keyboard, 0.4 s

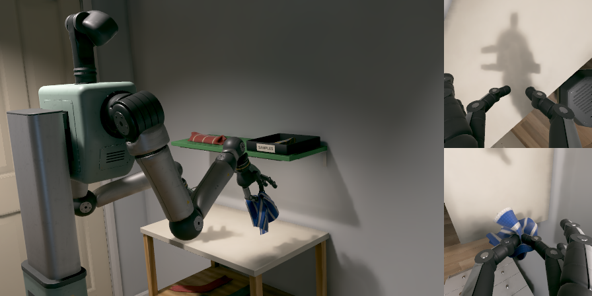R 103 491 1636, 34 89 32, 63 -47 62, 0, tips 0 -5 145, 23 78 145, 0 12 147, -23 77 145. L -149 609 1801, 28 93 25, -16 31 -94, 25, tips 0 22 145, 23 -102 129, 0 -20 146, -23 -101 131. Base. Camera 701, -1 18 98, 100 6 0

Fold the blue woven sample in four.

R> d7 r29 s21 i3 l3 L> x1
